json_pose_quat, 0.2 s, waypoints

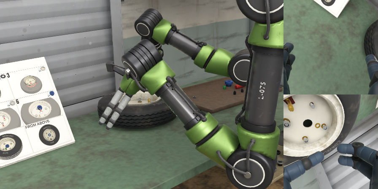R 723 45 150, 56 22 -80, 27 87 42, 21, tips 0 -20 129, 12 18 130, -12 19 131. L 500 298 152, 58 10 -81, 43 -88 20, 126, tips 0 75 146, 12 -74 146, -12 -74 146. Base. Camera -339 933 505, 72 -63 -29, -66 -75 -4
{"right": {"position": [0.723, 0.045, 0.150], "rotation": [0.265, 0.191, 0.930, 0.171], "gripper": 0.021, "thumb": [0.000, -0.020, 0.129], "index": [0.012, 0.018, 0.130], "middle": [-0.012, 0.019, 0.131]}, "left": {"position": [0.500, 0.298, 0.152], "rotation": [0.028, 0.920, 0.245, 0.306], "gripper": 0.126, "thumb": [0.000, 0.075, 0.146], "index": [0.012, -0.074, 0.146], "middle": [-0.012, -0.074, 0.146]}, "base": [0.000, 0.000, 0.000]}

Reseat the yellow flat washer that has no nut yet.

{"right": {"position": [0.728, 0.048, 0.144], "rotation": [0.149, 0.030, 0.987, 0.059], "index": [0.012, 0.019, 0.130], "middle": [-0.012, 0.019, 0.130]}, "left": {"position": [0.499, 0.298, 0.152], "thumb": [0.000, 0.074, 0.146], "middle": [-0.012, -0.073, 0.147]}}
